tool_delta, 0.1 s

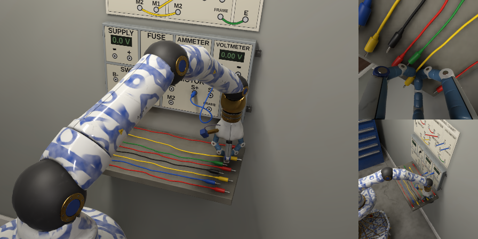R 182 620 914, 1 100 5, 10 -5 99, 3, tips 0 -14 132, 1 2 133, -10 6 132. Base. Camera 1456, 2 47 88, 100 -5 0

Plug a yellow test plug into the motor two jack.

R511458483494498492497t500504498i494496495m504497497
